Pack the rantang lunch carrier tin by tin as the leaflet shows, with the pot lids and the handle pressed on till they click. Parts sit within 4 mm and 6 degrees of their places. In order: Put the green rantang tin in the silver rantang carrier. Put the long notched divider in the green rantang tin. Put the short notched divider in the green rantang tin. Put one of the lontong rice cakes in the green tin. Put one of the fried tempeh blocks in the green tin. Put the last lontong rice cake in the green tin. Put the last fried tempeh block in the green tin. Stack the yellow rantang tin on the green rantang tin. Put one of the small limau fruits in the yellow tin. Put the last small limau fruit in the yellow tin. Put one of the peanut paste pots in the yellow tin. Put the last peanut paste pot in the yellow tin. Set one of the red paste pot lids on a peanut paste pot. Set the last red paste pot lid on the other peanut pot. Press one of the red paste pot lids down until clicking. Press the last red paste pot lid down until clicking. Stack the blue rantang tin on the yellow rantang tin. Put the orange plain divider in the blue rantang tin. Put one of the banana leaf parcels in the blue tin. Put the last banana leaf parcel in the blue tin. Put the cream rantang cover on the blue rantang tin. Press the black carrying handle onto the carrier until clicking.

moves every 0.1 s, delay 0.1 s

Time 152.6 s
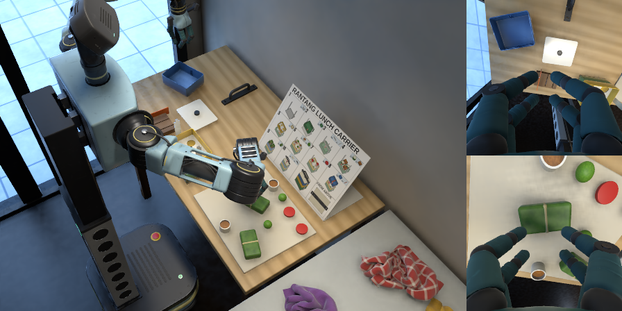C551 R511854494507600494576491435044t519470631i519530631m481530631r481470631e497755433 L445792629500600500567500426014t519515631i519485631m481485631r481515631e368742630

R524517445499510498500e484507472
R520514454499508499500
R513509470499505499500
R506504485
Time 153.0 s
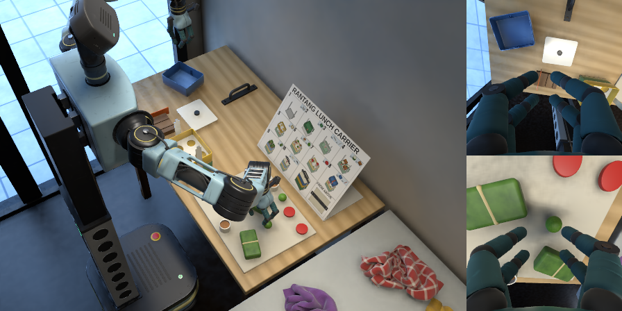C551 R519860476508599492568489427044t519470631i519530631m481530631r481470631e492757425 L445792629500600500567500426014t519515631i519485631m481485631r481515631e368742630

hold
hold
hold
hold
